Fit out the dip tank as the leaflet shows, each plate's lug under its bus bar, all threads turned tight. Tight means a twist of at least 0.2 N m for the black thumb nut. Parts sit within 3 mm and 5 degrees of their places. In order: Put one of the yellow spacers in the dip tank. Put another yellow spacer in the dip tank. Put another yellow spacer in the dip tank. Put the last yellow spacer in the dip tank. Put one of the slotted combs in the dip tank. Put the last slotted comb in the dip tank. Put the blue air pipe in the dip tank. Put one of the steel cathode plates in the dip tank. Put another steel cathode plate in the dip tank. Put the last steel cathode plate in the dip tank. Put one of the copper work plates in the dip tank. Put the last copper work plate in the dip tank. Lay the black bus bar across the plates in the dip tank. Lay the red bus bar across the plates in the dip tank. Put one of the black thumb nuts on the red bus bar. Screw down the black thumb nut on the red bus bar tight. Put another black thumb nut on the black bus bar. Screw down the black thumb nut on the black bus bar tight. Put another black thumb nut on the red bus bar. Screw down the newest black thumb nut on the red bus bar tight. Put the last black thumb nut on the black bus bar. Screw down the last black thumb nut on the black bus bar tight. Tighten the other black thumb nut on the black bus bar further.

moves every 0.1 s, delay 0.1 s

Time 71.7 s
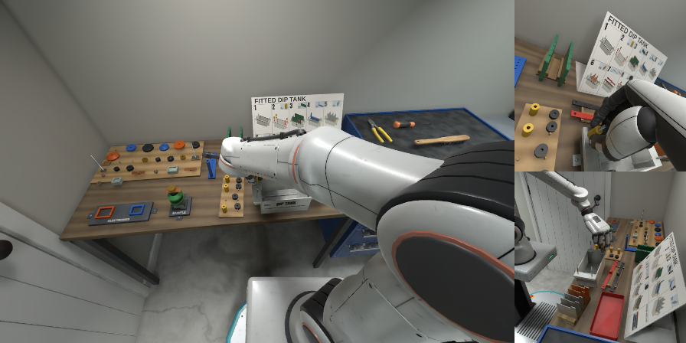C549 R502648372502600505542495591009t522550676i534582678m509579678r486561580l469559572e539532262

Rt500494500i500506500m500508500r500499502l500499502
Rt500489500i500510500m500515500r500500505
Rt500492500i500508500m500512500r500498505l501497507
Rm500506500r500497509l501498504
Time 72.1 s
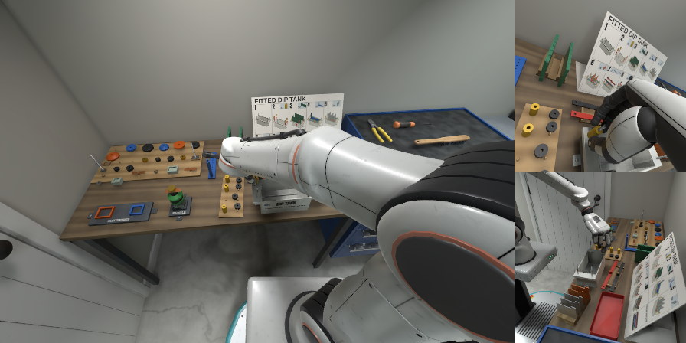C549 R502648372502600505542495591021t522545676i534588678m509587678r486560582l468559573e539532262

Rr500497508l501498508
Rr500499507
R501498499r500500503l501499506
R501491499r500500502
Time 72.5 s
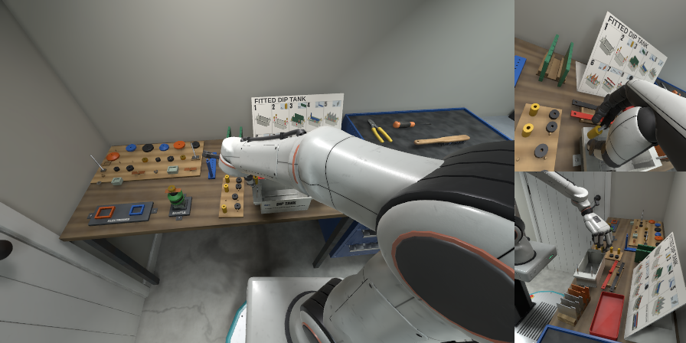C549 R502648372502600505542495591031t522540676i534592678m509593678r486557591l469556582e539532262

R500482499
R500476500
R500475500
R499481502
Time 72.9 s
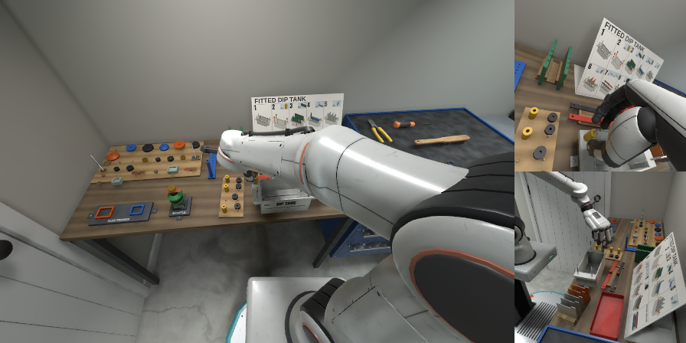C549 R502641372502600505542495591031t522540676i534592678m509593678r486557593l470555585e541532259

R495490504
R486499511500502500500
R477506517500504500500
R466515518499509500500
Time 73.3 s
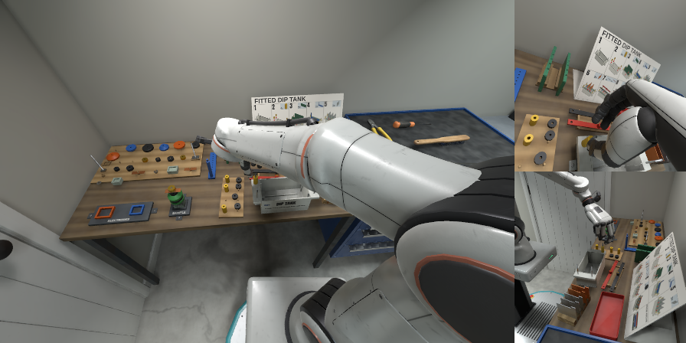C549 R499636374502600505543495590031t522540676i534592678m509593678r486557593l470555585e540532261

R460522514498515501500
R459529505499521501500
R463533497499524502500
R468531493499522502500
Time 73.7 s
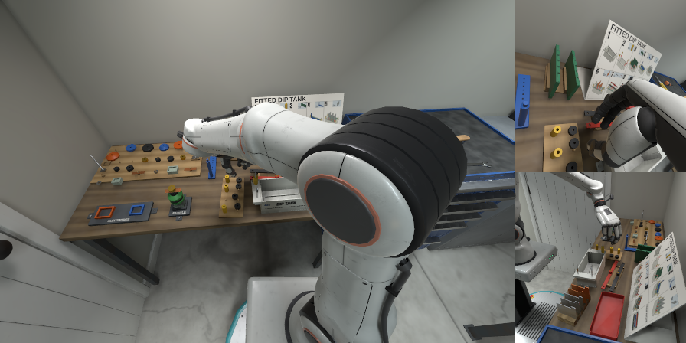C549 R483645380502600502562497579031t522540676i534592678m509593678r486557593l470555585e524536278

R476524493499517502500
R486519495499511502500
R494515497499506501500
R499507499
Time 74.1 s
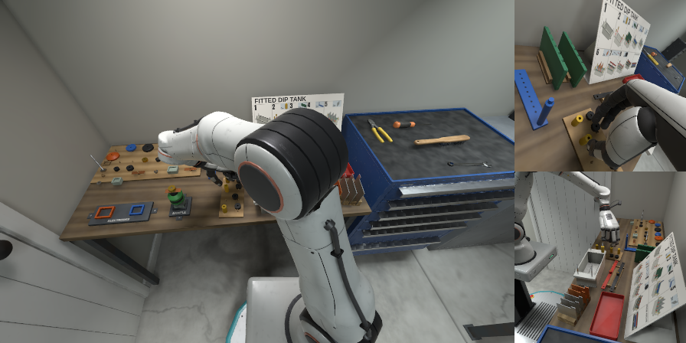C549 R471657377501600501581499559031t522540676i534592678m509593678r486557593l470555585e511543289

R500501499
hold
hold
R502507499
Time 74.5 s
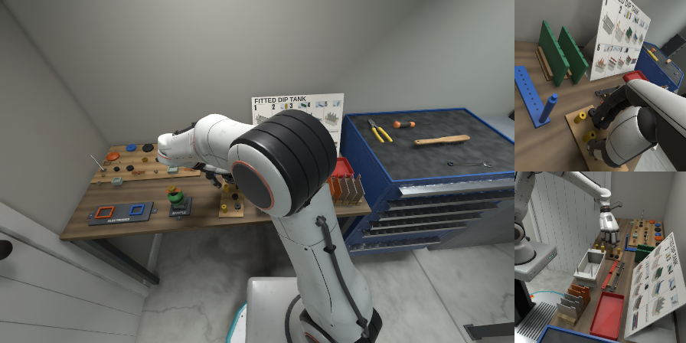C549 R471659377500600500582500558031t522540676i534592678m509593678r486557593l470555585e509544290

R503515498
R502518498500500501500
R501514499t500502500i500498500m500498500
R501507500t500504500i500496500m500495500
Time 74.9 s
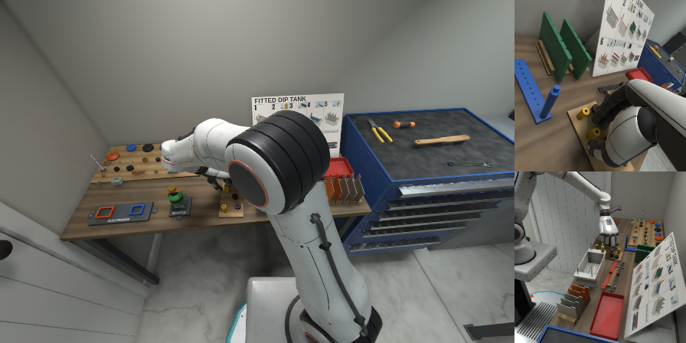C549 R471665377500600500582500558031t522540676i534592678m509593678r486557593l470555585e508545292

hold
R501500499t499504500i500496500m500495500
Rt499503500i500496500m500495500
R501499499t500503500i500496500m500495500
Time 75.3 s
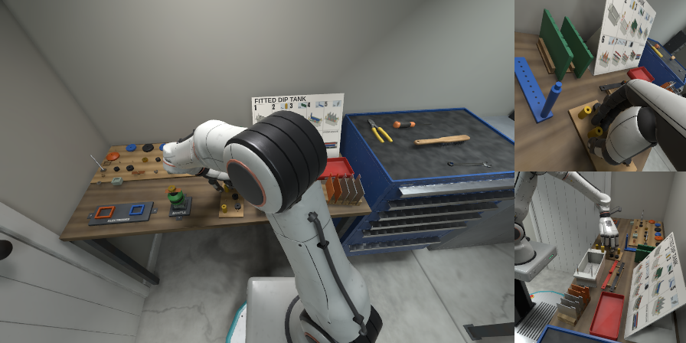C549 R471667377500600500582500558021t521545676i534588678m509587678r486557593l470555585e507546292

Rt500504500i500495500m500495500
Rt500504500i500495500m500495500
Rt500504500i500495500m500495500
Rt500504500i500495500m500495500
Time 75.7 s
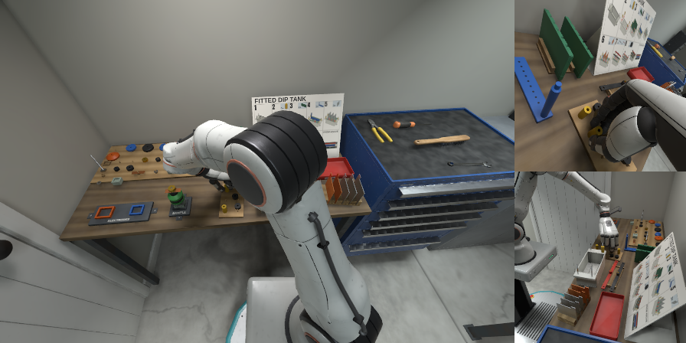C549 R471667377500600500582500558011t521549676i534582678m509581678r486557593l470555585e508546292

Rt500499500i499500500m500495500
Rt500504499i499498499m500499499
Rt501512496i498496498m500497497r500500497l500501497
Rt502518494i499493497m500495496r500500496l501500496
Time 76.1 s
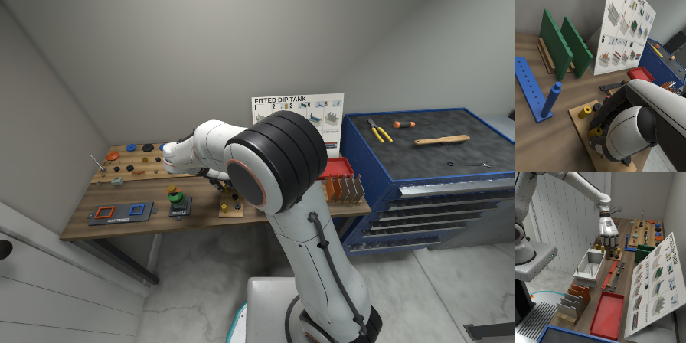C549 R471667377500600500582500558009t521549677i534580678m509578678r486557593l470555585e508546292

R501498499t502513496i499494498m500495497r500500496l501501496
R501491499i499493498m499494498r500500496l501501496
R502483499t501511497r500500496l501501496
R507475496500501500500r500501496
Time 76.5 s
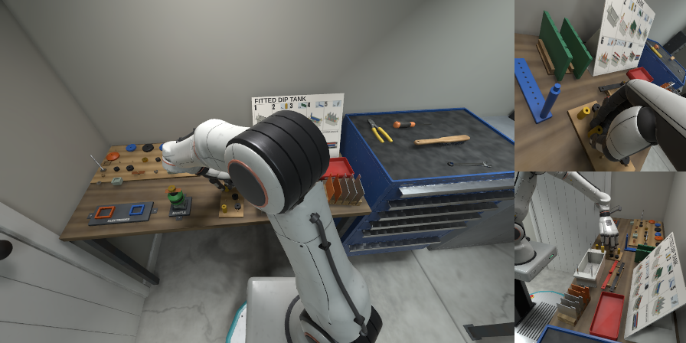C549 R471665377500600500582500558006t521552676i534580678m509578677r486557588l470557579e508545292

R513470492500502500500t501512496m500494497r500501496l500501497
R521463487500503500500t502513496i498492497r499501496l500501497
R526458483500504500500t502515496m500493497r499501496l500501497
R529455481500505499500t502516495i498491497r499501497l500501497
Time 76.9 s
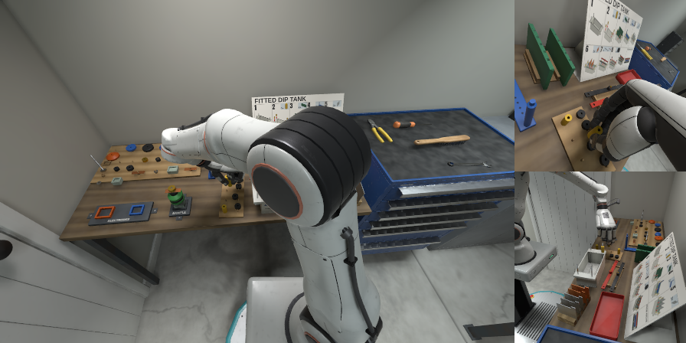C549 R476653374499600500583500556006t521552676i534580678m509577677r486558584l470558576e515540285

R530456480499505499500
R534461477499507499500m499492496r500502498l500501498
R537470474499510499500l500501499
R535482476499510499500
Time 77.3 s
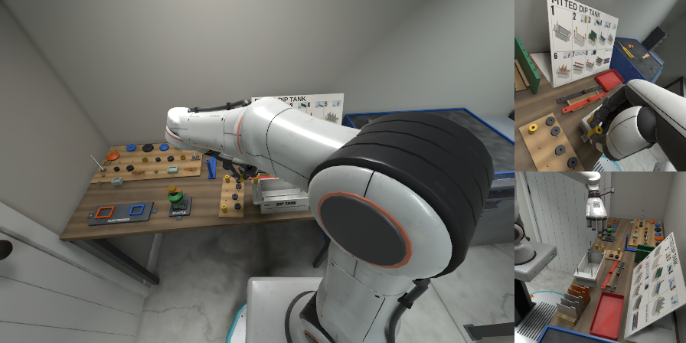C549 R491633363499600501588500547005t521552676i534580678m508577678r486559580l469559572e528534273

R531490479499509499500
R522496485499507499500
R513499491500505499500
R506501496
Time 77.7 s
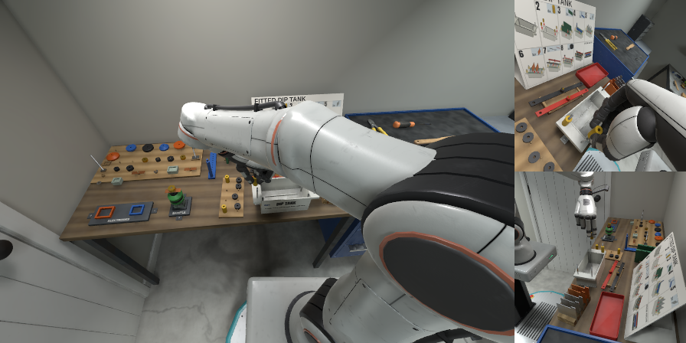C549 R501629356499600501593501537005t521552676i534580678m508577677r486560580l469560572e536532264

R503500499
R501500500499500499500
hold
R500500499500500499500
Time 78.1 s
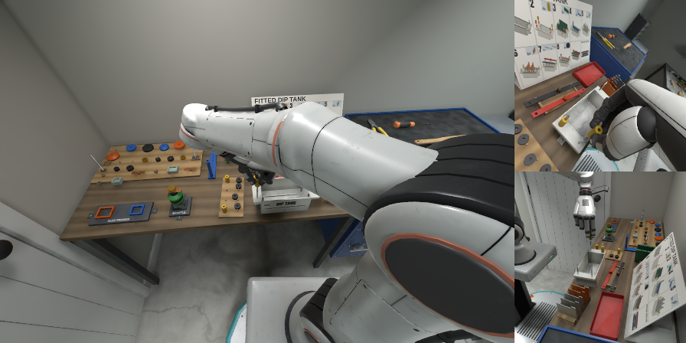C549 R503629355500600500594500535005t521552676i534580678m508577677r486560580l469560572e537532264

R500501497503500498500
R500504496505500497500
R501505497504500498500
R501506498i498490496m500493497r499501499
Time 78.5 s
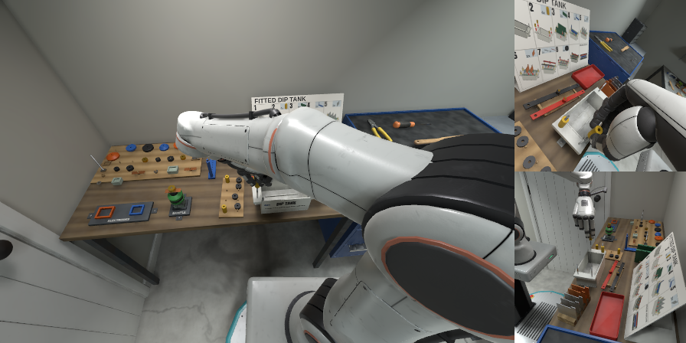C549 R503631354503600505594495535005t521552676i534580678m508577677r486560580l469560572e537532264

R501505500
R501506500
R501509499
R501513499
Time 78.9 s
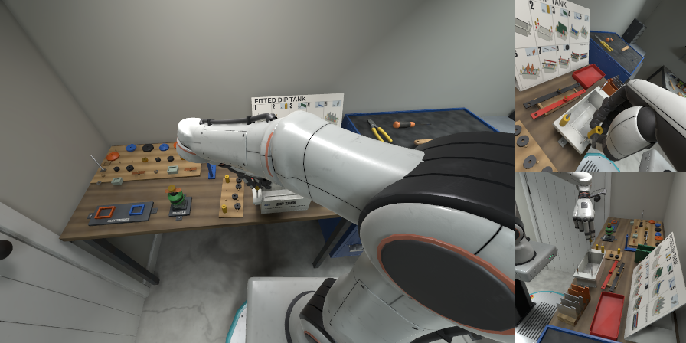C549 R503634354504600505594495535005t521552676i534579678m508577677r485561579l469560572e536532264

R501518500
R502522500
R502521499
R501518499500500500500
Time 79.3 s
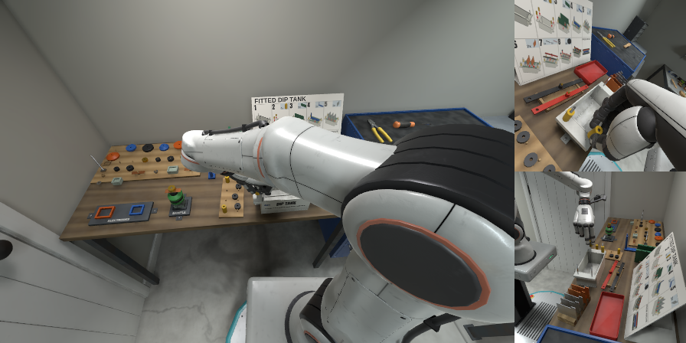C549 R503641354504600505594495535005t521552676i534579678m508577677r485561579l469560572e534533267

R501513499
R501508500
R501504500
R501501499
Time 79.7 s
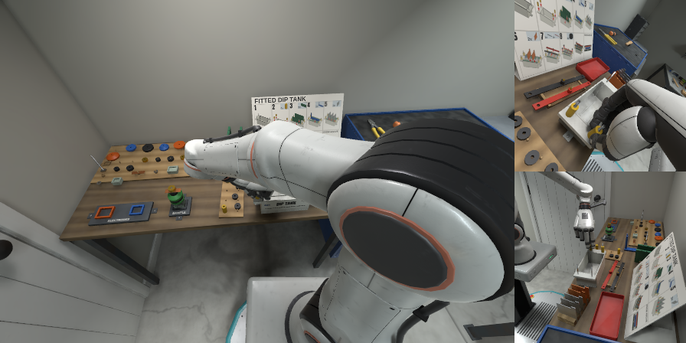C549 R503647354504600505594495535005t521552676i534579678m508577677r485561579l469560572e531533269

hold
hold
Rt501512496i498493497m500495497
Rt500504499i499498499m500498499
Rt500499500i500501500m500501500
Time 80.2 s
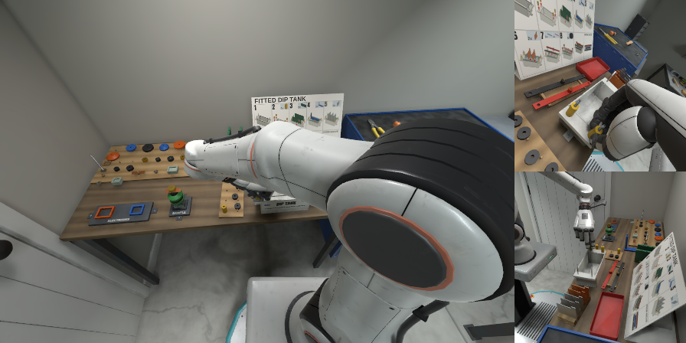C549 R503648354504600505594495535005t521552676i534579678m508577677r485561579l469560572e531533269

Rt500499500i500501500m500501500
Rt500498500i500501500m500502500
Rt500498500i500502500m500502500
Rt500494500i500506500m500508500r500499502l500499502
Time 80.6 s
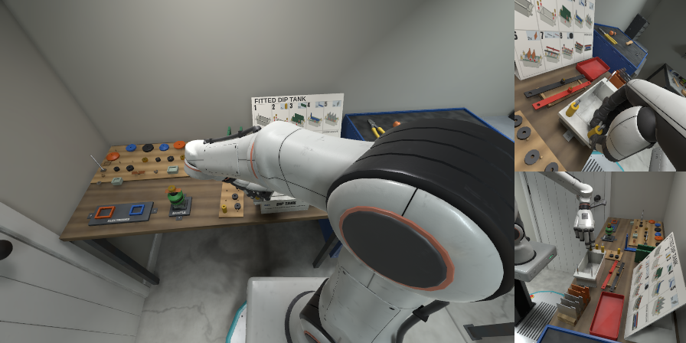C549 R503648354504600505594495535009t521550676i535581678m508579678r485561579l469560572e531533269

Rt500490500i500511500m500513500r501496504
Rt500492500r500497509l501497507
Rt500496500i499505500r500499506l502496506
Rr500500504l501498507
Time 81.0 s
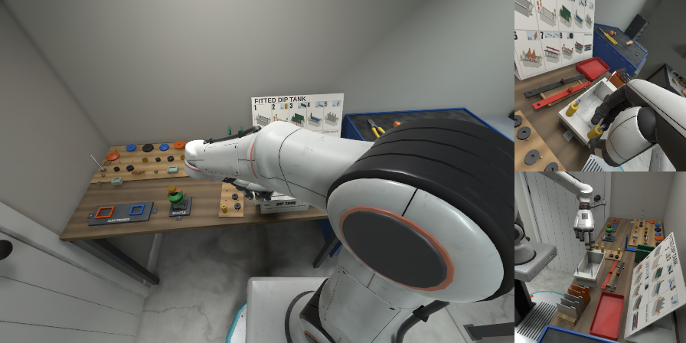C549 R503648354504600505594495535029t521541676i534591678m508591678r486557584l469558575e531533269

Rr500500503l501499505
R501498500r500500503l500501504
R501490500r500500503l501500503
R501481500r500500503
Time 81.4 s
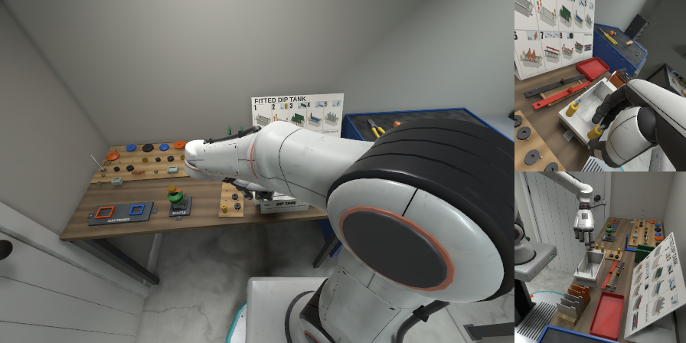C549 R503647354504600505594495535031t521540676i534592678m508593678r486557590l469555583e531533269

R501474500r500500503
R500472500
R496471499500498500500
R490474498500496500500
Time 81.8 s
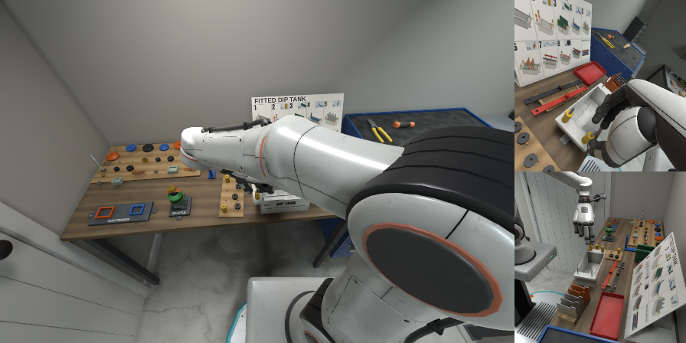C549 R503637354504600505594495535031t521540676i534592678m508593678r486557593l470555584e535532266

R479486496499492500500
R469500495499486500500
R461516496498478501500
R458527496497471501500
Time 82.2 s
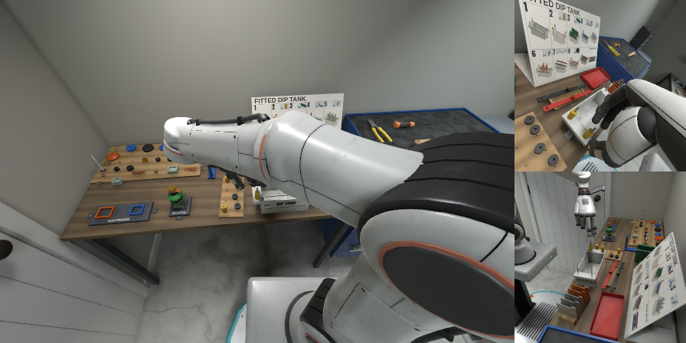C549 R494631353503600505589495546031t521540676i534592678m508593678r486557593l470555584e535532264

R460535497497467502500
R465537498497466502500
R474537498498473502500
R482535498499481502500
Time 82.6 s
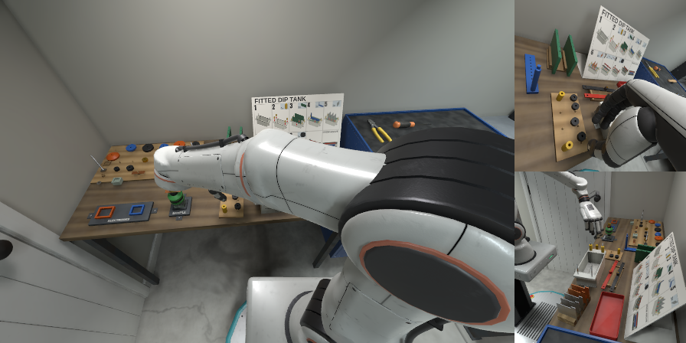C549 R477645352502600501558498581031t521540676i533592678m508593678r486557593l470555584e532533266

R491529499500489502500
R498522499
R501512499500499502500
hold
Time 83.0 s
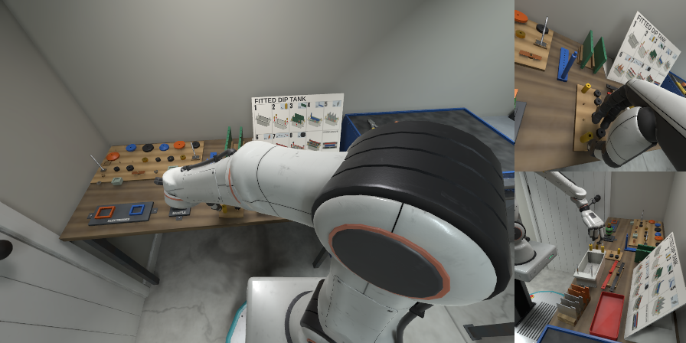C549 R471658352501600500542500591031t521540676i533592678m508593678r486557593l470555584e528534269

hold
R500507500
R500516501
R501519501
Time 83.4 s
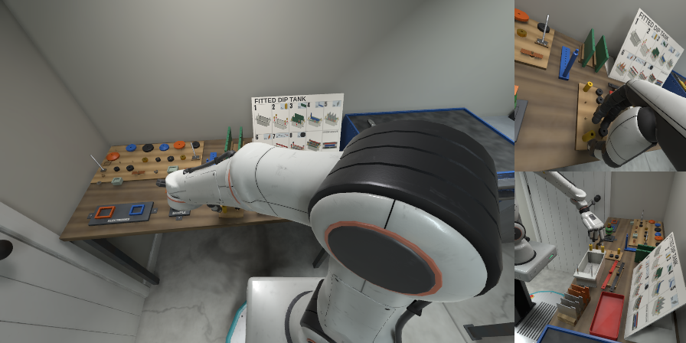C549 R471660352500600500542500591031t521540676i533592678m508593678r486557593l470555584e527534270

R501515500t500502500i500498500m501498500
R502508499t500504500i500496500m501496500
R501503499i500496500m500496500
Rt500503500i500496500m500495500
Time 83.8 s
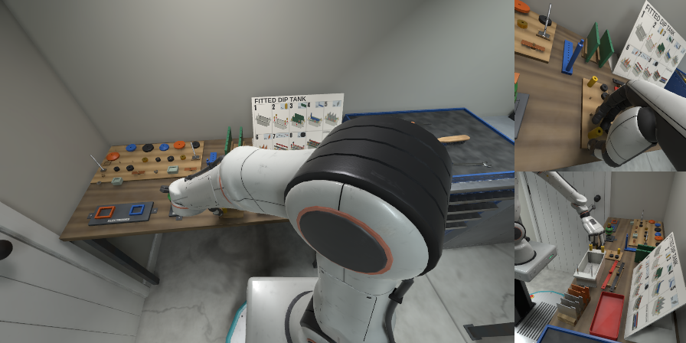C549 R471667352500600499542500591029t521541676i533591678m509592678r486557593l470555584e523535273

Rt500503500i500496500m500495500
Rt500503500i500496500
Rt500503500i500495500m500495500
Rt500503500i500495500m500495500
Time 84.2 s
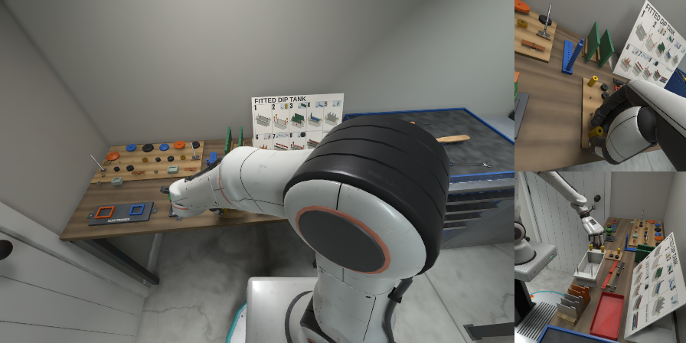C549 R471667352500600500542500591018t521546676i534585678m509585678r486557593l470555584e523535273

Rt500503500i500495500m500495500
Rt500503500i500495500m500495500
Rt500501500i500495500m499500500
Rt500499500i500495500
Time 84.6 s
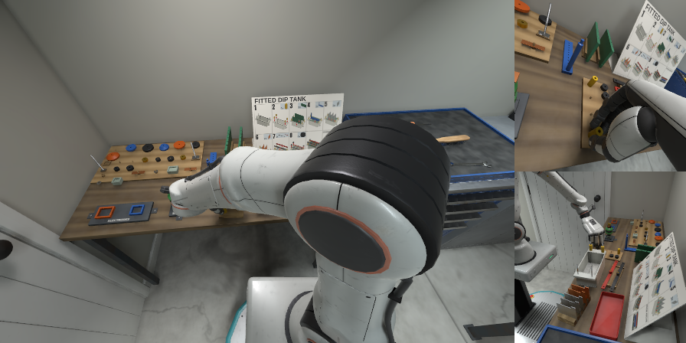C549 R471667352500600500542500591010t521549676i534580678m509580678r486557593l470555584e523535273

Rt500504499i499498499m500497499
Rt501512497i499496498m500493498r500500497l500501497
R501498499i499497498m500494498r500500496l501500496
R501490499t501512496i499496498r500500496l501501496
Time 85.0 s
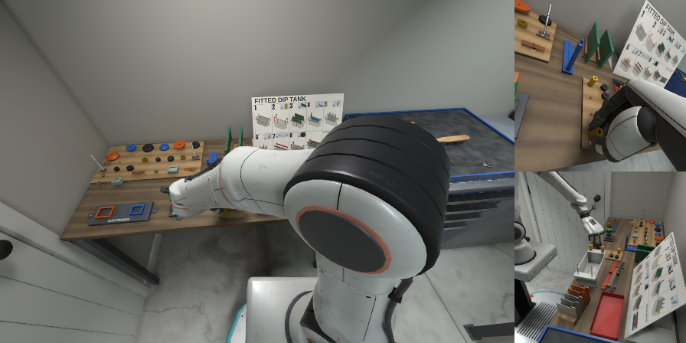C549 R471667352500600500542500591008t521549676i534578678m509579678r486557593l470556584e523535273

R502479500t501512496i499495498m500494497r500500496l501501496
R504465502r500500496
R508454503t501510497r500501496l500501497
R518449507500498500500t501511497i498494498m499493497r500501496l500501497
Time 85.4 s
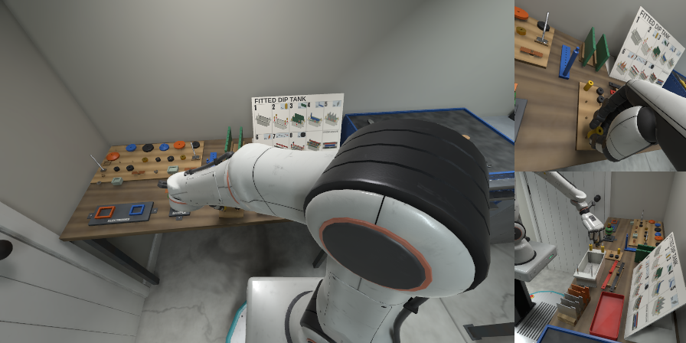C549 R472658352500600500542500591006t522551676i534578678m509579678r486557587l470557579e528533269

R529448511500497500500t501513496i498493497m499492496r500501496l500501497
R540455515500496500500t501515495i498492497m499491496r500501496l500501497
R547463519500496500500t501516495l500501497
R553472521500495499500r499501497
